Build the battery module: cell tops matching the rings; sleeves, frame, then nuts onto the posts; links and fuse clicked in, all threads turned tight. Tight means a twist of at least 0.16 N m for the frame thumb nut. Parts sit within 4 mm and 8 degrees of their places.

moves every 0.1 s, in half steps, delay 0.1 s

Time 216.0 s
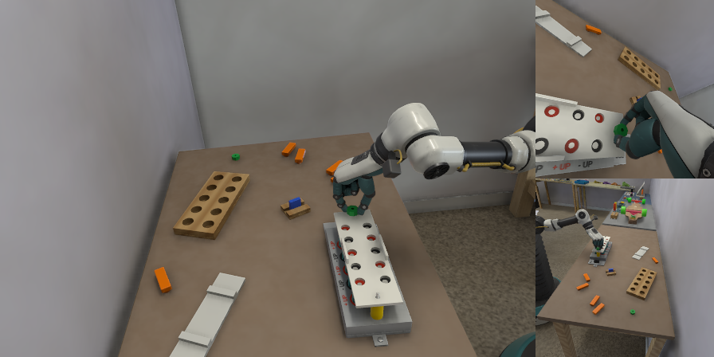C533 R530639432500600502409499541008t516530624i515562625m506545563r490543556l478542551e629610435

R503496497501558502500
R501496497500560500500
R503496497500560500500
R503496497501560502500
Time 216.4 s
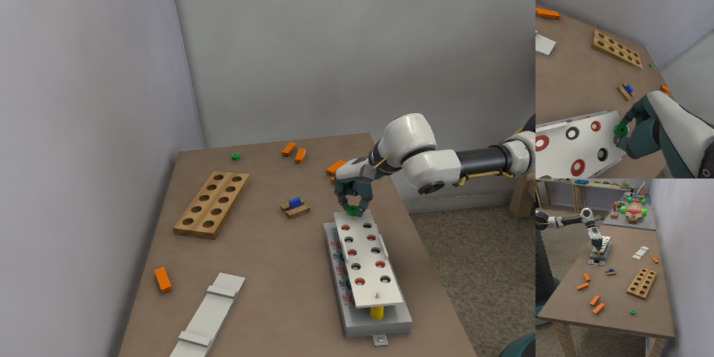C533 R530639432500600502431498573008t516530624i515562625m506545563r490543556l478542551e625604429

R501496497501560502500
R501496496501562502500
R501496496498558501500
R503496497498538501500
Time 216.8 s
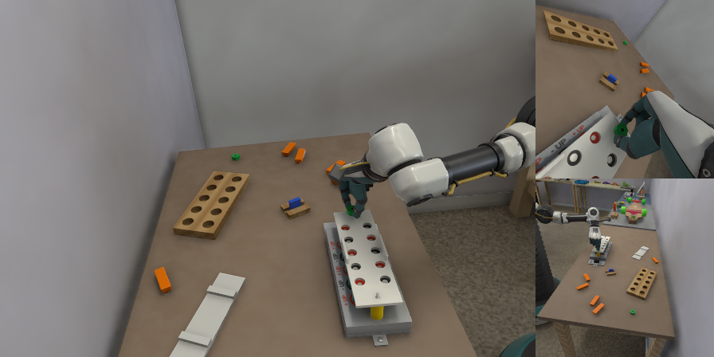C533 R530639432500600502466498594008t516530624i515562625m506545563r490543556l478542551e618593424

hold
hold
R501496497500500500500t505536483i508464480
hold
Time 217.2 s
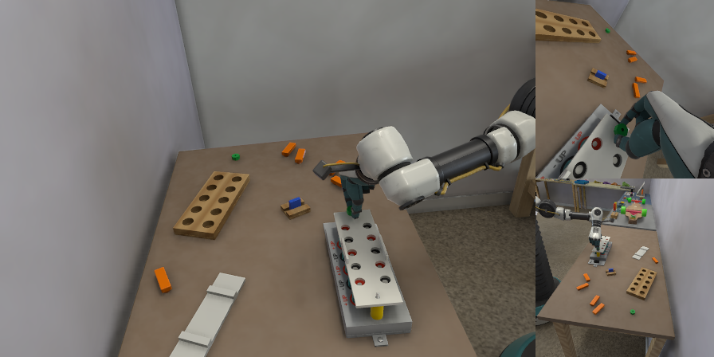C533 R530639432500600502482498598008t516531624i515562625m506545563r490543556l478542551e614586422

hold
hold
Rt502519494i504480493
Rt500499500i500499500
Rt500498500i499502500
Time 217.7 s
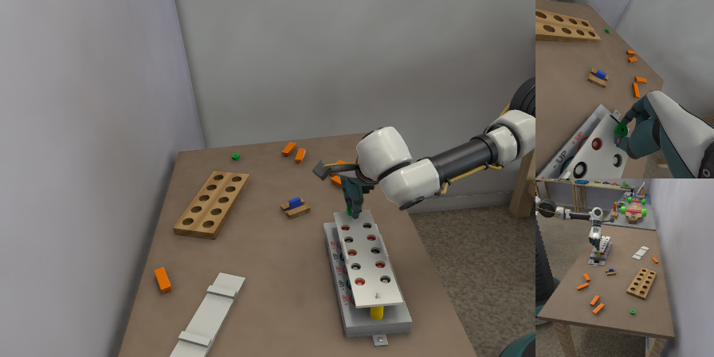C533 R530639432500600502482498598008t515530624i516562625m506545563r490543556l478542551e613586422

R501496497t501496500i499503500
Rt501493500i500506499m500500502r500499502l500499501
Ri500506499m500501504r500497503l501497503
Rt500497500i500504499m500499506r500498506l500499504
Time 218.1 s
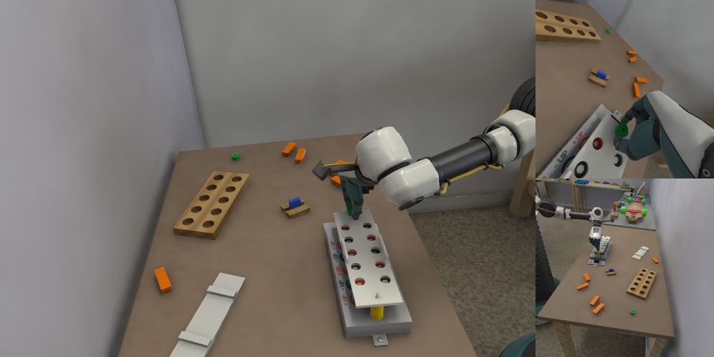C533 R530639431500600502482498598014t515526624i515566626m506545563r490542556l478542551e613586422

Ri500501500m500500506r500499504l500499503
Rm500500505r500500503l500501504
R504494499m500499504r500500502l501499504
R504494499500488500500m500499504r500500502l501499504
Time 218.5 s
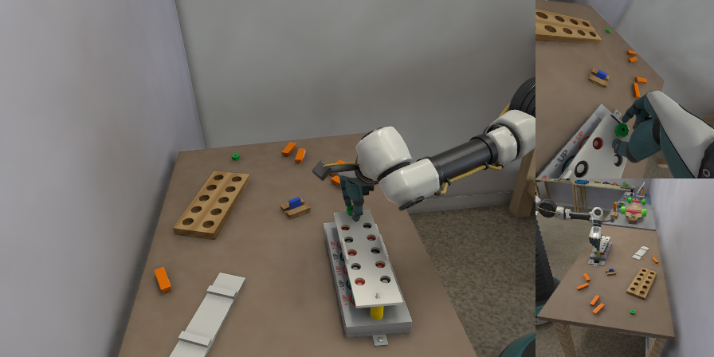C533 R530639431500600502482498598019t515523624i515570625m506545570r490540561l478540555e613586422

R504496499500464500500r500500502
R504498501500446500500r500500502
R504496501500438500500r500500502
R502494499500422500500r500500502
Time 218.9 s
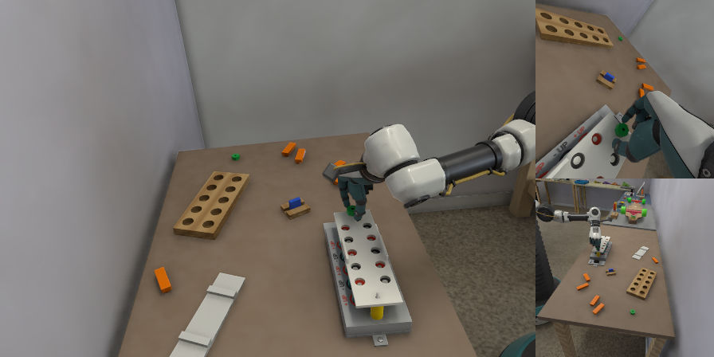C533 R530639431500600502463499593019t516523624i515570625m507544574r490540564l479539559e618595424

R502498499501402497500
R503498501501386497500
R503496501499380498500
R502494499499380498500
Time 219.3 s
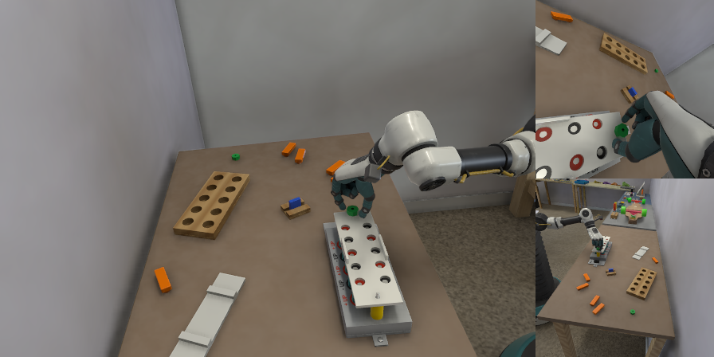C533 R530639431501600502416499554019t516523624i515570625m507544574r490540566l479539559e628608432

R501494497500380500500
R501496497499380498500
R502496499499380498500t500502500i500499500
R502494499499382496500t500504500i500496500
